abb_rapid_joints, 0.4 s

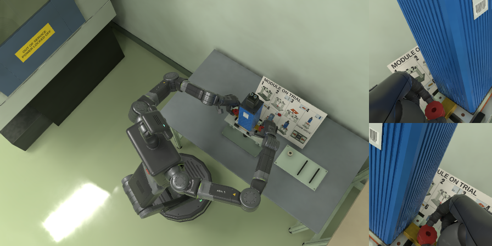R joints 95 51 -98 89 109 -39 0, 556 -163 264, -5 32 -94, 83 55 14, 15, tips 10 24 124, 17 64 125, 7 45 63, -10 43 56, -22 42 51. L joints 61 27 -58 113 35 -80 68, 497 6 263, 12 -32 -94, -98 11 -16, 14, tips 23 -25 124, 15 -64 125, 7 -45 62, -10 -43 56, -22 -42 51. Torso joints 325. Base. Camera -2 -597 2026, 11 37 -92, 85 -52 -10
T_ROB_R: MoveAbsJ [94.7,50.6,-98.2,88.9,109.3,-38.7,0.5], vmax, fine, tool0;
T_ROB_R: g_MoveTo 15.1;
T_ROB_R: Set_thumb [10.4,24.4,123.7];
T_ROB_R: Set_index [17.3,63.7,124.8];
T_ROB_R: Set_middle [6.6,45.2,63.1];
T_ROB_R: Set_ring [-10.3,42.8,56.0];
T_ROB_R: Set_little [-22.0,42.3,51.1];
T_ROB_L: MoveAbsJ [61.3,27.1,-58.4,113.1,35.0,-79.7,68.2], vmax, fine, tool0;
T_ROB_L: g_MoveTo 14.4;
T_ROB_L: Set_thumb [22.8,-24.8,124.3];
T_ROB_L: Set_index [15.2,-63.7,124.6];
T_ROB_L: Set_middle [6.7,-44.6,62.4];
T_ROB_L: Set_ring [-10.2,-42.7,56.2];
T_ROB_L: Set_little [-22.1,-42.0,51.2];
Set_torso [325.4];
Set_base [0.0,0.0,0.0];

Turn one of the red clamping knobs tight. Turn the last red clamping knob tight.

T_ROB_R: MoveAbsJ [101.6,52.0,-107.8,99.3,79.8,-31.7,43.5], vmax, fine, tool0;
T_ROB_R: g_MoveTo 0.0;
T_ROB_R: Set_thumb [23.9,62.3,107.7];
T_ROB_R: Set_index [21.2,31.8,108.6];
T_ROB_R: Set_middle [6.6,45.3,63.1];
T_ROB_R: Set_ring [-10.7,42.2,55.7];
T_ROB_R: Set_little [-21.3,41.5,51.8];
T_ROB_L: MoveAbsJ [62.1,30.6,-56.8,108.0,50.9,-67.1,47.5], vmax, fine, tool0;
T_ROB_L: g_MoveTo 0.0;
T_ROB_L: Set_thumb [14.9,-63.8,107.3];
T_ROB_L: Set_index [21.2,-30.8,108.6];
T_ROB_L: Set_ring [-10.6,-42.2,55.8];
T_ROB_L: Set_little [-21.7,-42.0,51.2];
Set_base [0.0,-0.2,0.0];
